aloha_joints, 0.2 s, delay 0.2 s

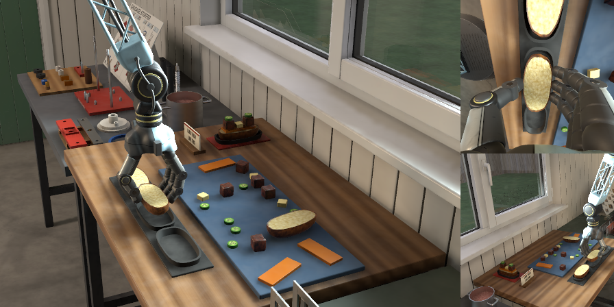R joints -9 42 -10 116 17 23 -9, 638 8 69, -1 0 -100, 100 -8 -1, 52, tips 0 -38 176, 30 35 178, 0 37 178, -30 36 178. Torso joints 574. Base. Camera 126 -1288 800, 44 79 -42, 87 -49 0
[-0.151, 0.739, -0.168, 2.022, 0.289, 0.409, -0.163, 0.34, 0.000, -0.038, 0.176, 0.030, 0.035, 0.178, 0.000, 0.037, 0.178, -0.030, 0.036, 0.178, 0.574, 0.000, 0.000, 0.000]

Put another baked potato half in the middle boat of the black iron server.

[-0.150, 0.747, -0.169, 2.014, 0.292, 0.412, -0.159, 0.24, 0.000, -0.033, 0.174, 0.030, 0.032, 0.177, 0.000, 0.035, 0.178, -0.030, 0.034, 0.177, 0.574, 0.000, 0.000, 0.000]
